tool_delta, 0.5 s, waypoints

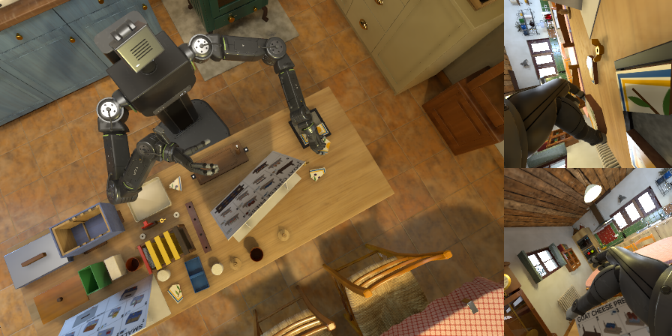R -127 873 197, 95 11 29, 31 -29 -90, 81, tips 13 -10 103, 18 89 104, 3 90 105, -11 90 102, -24 88 86. L 335 1294 334, 80 60 -7, 8 1 100, 46, tips 12 1 105, 12 -78 105, 5 -38 53, -8 -36 47, -18 -35 43. Base. Camera 2203, 0 98 17, 100 0 0

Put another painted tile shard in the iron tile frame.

R500500499500500500500 L500499499499500501485t501476500i501522499m500500500r500501500l500500500 B517390620
